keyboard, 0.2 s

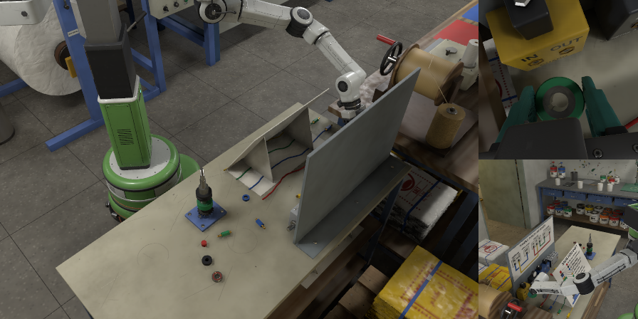R 492 1158 1267, 29 86 -42, -82 0 -57, 55. Base. Camera 1231, 0 72 70, 100 0 0

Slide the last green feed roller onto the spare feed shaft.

> d1 r46 q6 x10
